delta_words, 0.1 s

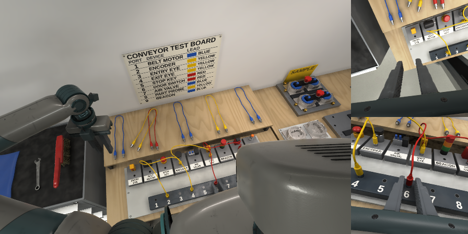R 137 944 216, -27 50 82, 95 0 31, 24. L -313 652 286, 1 99 -16, 100 0 6, 30. Base. Camera 1861, -5 84 54, 100 6 0

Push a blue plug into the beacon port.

R right 2 up 29 near 8 tipaway 2 ccw 1 tipleft 1 L right 0 B500500500
